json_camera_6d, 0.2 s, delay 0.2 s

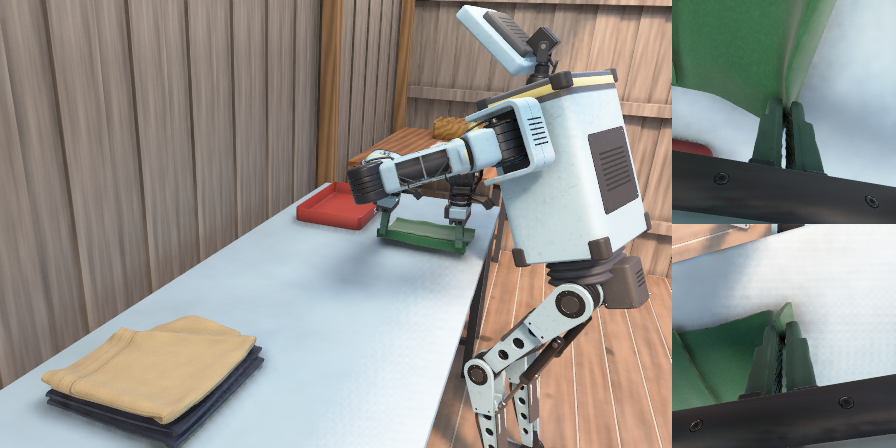R 368 57 1623, 3 95 31, -37 30 -88, 5. L 149 17 1705, -14 92 36, -34 30 -89, 5. Base. Camera 636, 4 -94 -34
{"right": {"position": [0.368, 0.057, 1.623], "rotation": [0.930, 0.086, -0.357, -0.366, 0.303, -0.880], "gripper": 0.005}, "left": {"position": [0.149, 0.017, 1.705], "rotation": [0.931, 0.245, -0.272, -0.339, 0.303, -0.891], "gripper": 0.005}, "base": [0.000, 0.000, 0.000]}

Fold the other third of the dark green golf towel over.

{"right": {"position": [0.371, 0.044, 1.628], "rotation": [0.930, 0.083, -0.358, -0.365, 0.302, -0.880], "gripper": 0.007}, "left": {"position": [0.152, 0.005, 1.708], "rotation": [0.928, 0.247, -0.279, -0.347, 0.301, -0.888], "gripper": 0.007}, "base": [0.000, 0.000, 0.000]}
